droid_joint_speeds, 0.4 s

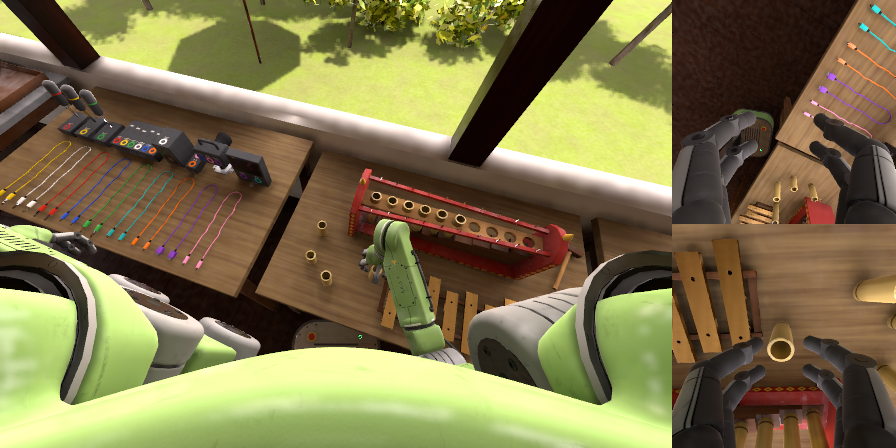R joints -13 -26 23 102 136 125 79, 336 -137 134, 0 0 -100, 32 95 0, 44, tips 19 -30 147, 18 30 147, -18 30 146, -18 -30 146. L joints 66 -7 87 37 108 162 -130, 259 600 387, 0 0 -100, 99 15 0, 64, tips 18 40 147, 18 -39 146, -18 -39 146, -18 40 146. Torso joints 823. Base. Head 0 63. Camera 94 2 929, 45 0 -89, 0 -100 0

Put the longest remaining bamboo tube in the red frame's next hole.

[0.00, 0.02, -0.04, 0.03, -0.01, 0.02, -0.01, 0.71, 0.001, 0.012, 0.000, 0.000, -0.012, -0.002, 0.000, -0.007, 0.000, 0.000, 0.010, 0.000, 0.00, 0.01, 0.08, -0.08, -0.03, 0.03, -0.03, 0.49, 0.000, 0.000, 0.000, 0.000, 0.000, 0.000, 0.000, 0.000, 0.000, 0.000, 0.000, 0.000, -0.017, 0.000, 0.000, 0.000, 0.00, 0.00]
